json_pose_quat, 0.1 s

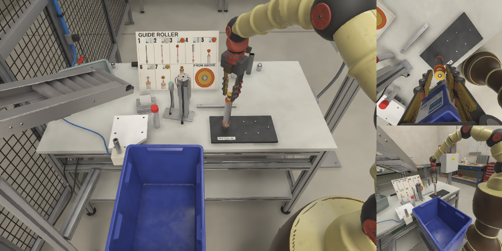R 686 -145 234, -1 1 -100, -96 -27 1, 33. Base. Camera 94 448 976, 55 -36 -75, -56 -83 -1
{"arm": {"position": [0.686, -0.145, 0.234], "rotation": [0.001, -0.798, 0.602, 0.007], "gripper": 0.033}, "base": [0.000, 0.000, 0.000]}

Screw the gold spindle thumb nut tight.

{"arm": {"rotation": [0.003, -0.927, 0.376, 0.003], "gripper": 0.000}}
